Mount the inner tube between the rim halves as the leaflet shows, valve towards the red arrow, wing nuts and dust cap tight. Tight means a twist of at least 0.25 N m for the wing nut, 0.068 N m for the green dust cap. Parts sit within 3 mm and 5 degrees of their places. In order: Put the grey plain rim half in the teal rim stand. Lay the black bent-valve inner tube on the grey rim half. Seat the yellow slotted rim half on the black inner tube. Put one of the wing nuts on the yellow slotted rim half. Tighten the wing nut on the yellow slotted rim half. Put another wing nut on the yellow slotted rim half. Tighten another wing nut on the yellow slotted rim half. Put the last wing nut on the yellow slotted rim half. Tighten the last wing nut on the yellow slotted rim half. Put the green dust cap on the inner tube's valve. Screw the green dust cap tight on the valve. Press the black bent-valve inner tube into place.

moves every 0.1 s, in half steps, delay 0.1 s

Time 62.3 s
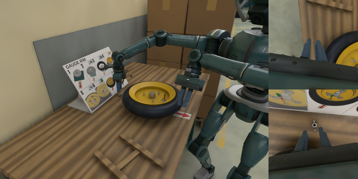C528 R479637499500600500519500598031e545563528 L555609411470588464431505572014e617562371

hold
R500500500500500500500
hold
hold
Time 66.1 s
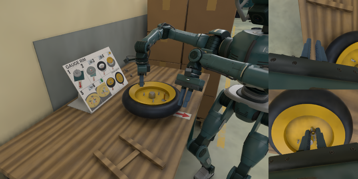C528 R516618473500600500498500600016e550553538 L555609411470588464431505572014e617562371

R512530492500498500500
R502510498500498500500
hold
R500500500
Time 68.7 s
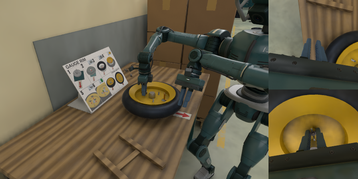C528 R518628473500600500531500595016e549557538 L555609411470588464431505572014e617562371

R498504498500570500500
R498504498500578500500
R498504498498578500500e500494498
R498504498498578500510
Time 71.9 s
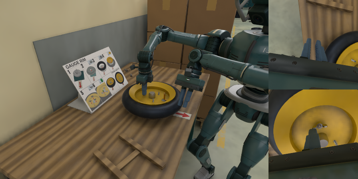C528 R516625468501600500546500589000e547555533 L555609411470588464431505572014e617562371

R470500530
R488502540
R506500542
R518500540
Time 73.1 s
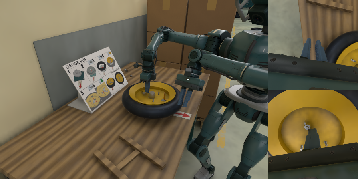C528 R522626473500600500546500589000e551558541 L555609411470588464431506572014e617562371

R500500492
hold
hold
R496500486
R490500474
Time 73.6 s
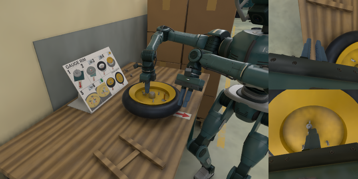C528 R522626472500600501546499589000e550556539 L555609411470588464431506572014e617562371

R480500468
R468500470
R460500494
R460500512
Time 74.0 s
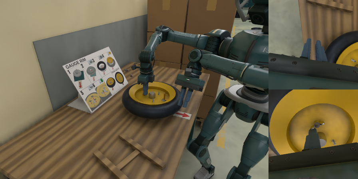C528 R519626467500600501546499589000e548555534 L555609411470588464431505572014e618562371

R468500526
R480502536
R498500540
R512500542
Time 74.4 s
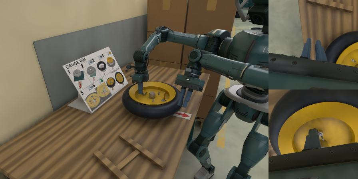C528 R512626472500600500546500589000e548556535 L555609411470588464431505572014e618562371

R524500536
R536502524
R540500504
R540500488
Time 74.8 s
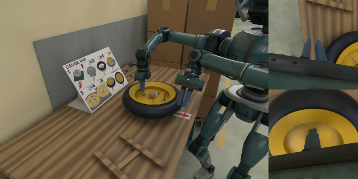C528 R516626479500600500546500589000e552558543 L555609411470588464431505572014e617562371

R530500476e494490488
R518500464
R502500460
R492500464
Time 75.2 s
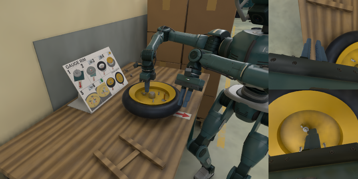C528 R522626474500600500546500589000e551557541 L555609411470588464431505572014e617562371

R482500466
R474500466
R464500474
R460502502
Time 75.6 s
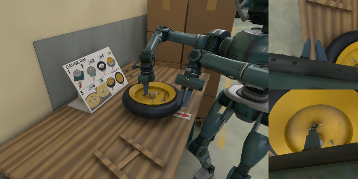C528 R518626467500600501546499589000e547556533 L555609411470588464431505572014e618562371

R464500522
R470500534
R486500540
R504500540
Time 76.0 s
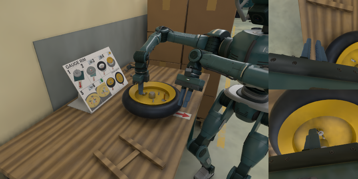C528 R512626471500600500546500589000e548556535 L555609411470588464431505572014e618562371

R520500536
R532502532
R540502516
R540500496
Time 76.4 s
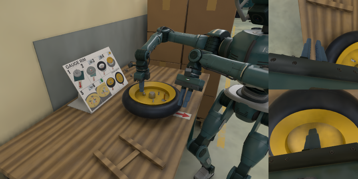C528 R516626479500600500546500589000e552559543 L555609411470588464431505572014e617562371

R534500480e498490494
R528500470
R514500462
R496500462
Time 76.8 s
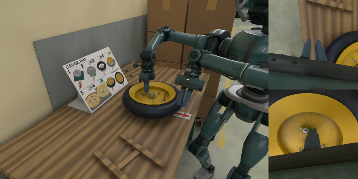C528 R523626474500600500546500589000e551557541 L555609411470588464431505572014e617562371

R482500464
R476500462
R468500476
R464502498
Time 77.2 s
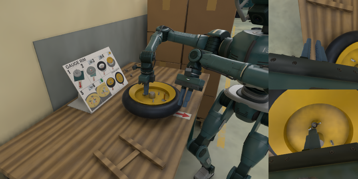C528 R520626468500600500546499589000e548556535 L555609411470588464431505572014e617562371

R470494508
R482482508500500502510
R496478508500482502500
R506482512500452500518
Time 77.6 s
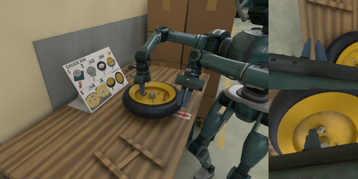C528 R514624468500600500545500589008e548555534 L555609411470588464431505572014e617562371

R510490516502424500500
R512498516502410500508e508500516
R512502516502414500500e508500516
R512500512500430500500e508502516
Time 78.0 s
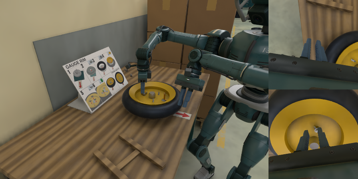C528 R516623471500600500492500600027e549556537 L555609411470588464431505572014e617562371

R508500508500456500500
R502500504500480500500
hold
hold
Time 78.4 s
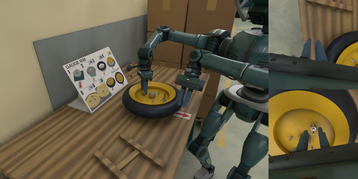C528 R518623473500600500466500594027e550556539 L555609411470588464431505572014e617562371

R500500500500504500500
R500502500500518500500
R500502500500534500500
R500504500500552500500
